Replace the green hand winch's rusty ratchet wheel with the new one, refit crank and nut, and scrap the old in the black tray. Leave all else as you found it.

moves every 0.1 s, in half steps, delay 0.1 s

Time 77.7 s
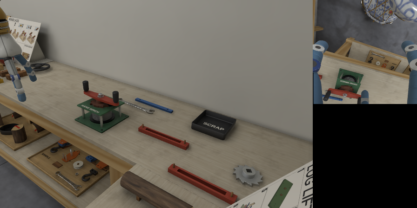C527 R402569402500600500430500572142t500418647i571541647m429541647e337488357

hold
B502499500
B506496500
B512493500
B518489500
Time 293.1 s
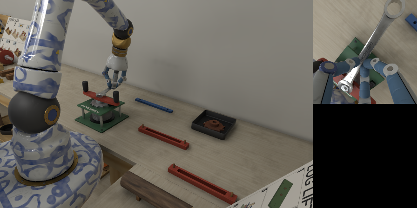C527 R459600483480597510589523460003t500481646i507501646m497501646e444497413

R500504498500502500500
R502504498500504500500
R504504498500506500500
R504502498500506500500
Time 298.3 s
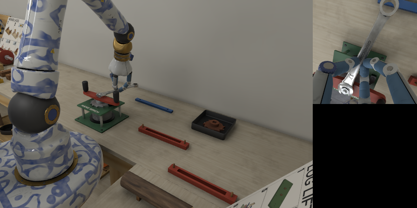C527 R465602477486597519563524426004t500480646i508500646m498500645e442494407

R507498491498508498500
hold
hold
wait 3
R507500491498506500500
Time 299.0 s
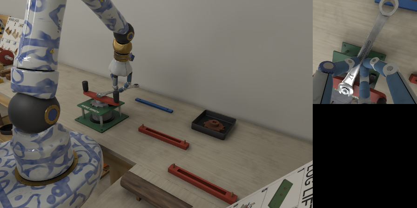C527 R465602477486597519561523424004t500480646i508500646m498500645e442494407

R509500489498510500500
R509498487500510498500
R509500487500510498500
hold
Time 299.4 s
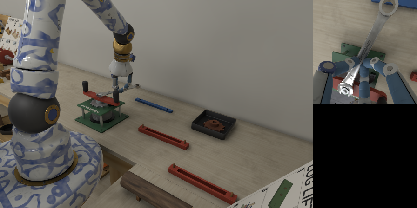C527 R466602476488597520556524421004t500479647i508499646m498500645e441493405

hold
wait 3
R506498495498496498500
R504498500498492498500
R502498502498490498500
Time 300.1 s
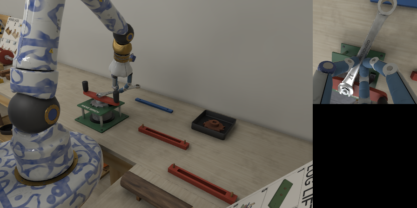C527 R466602476487597520557524422004t500479647i508499646m498500645e442494406

R500498502498490500500
R498496504498490500500
R498492504500490498500
hold
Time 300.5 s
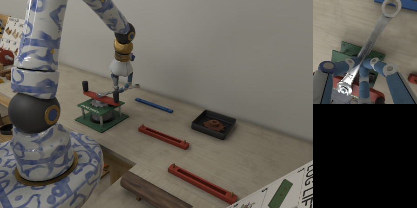C527 R466601477486597518563523426004t500480646i507501646m497500645e442494407

R498498500500498500500
hold
hold
hold
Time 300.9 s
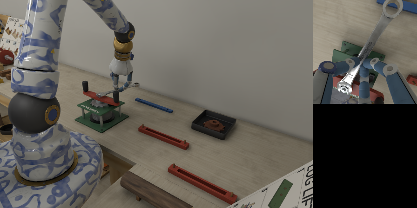C527 R466601477486597518564523427003t500480646i507501646m497500645e442494407

R500498500
hold
R502498502
R505498506
R508498513
R512496519
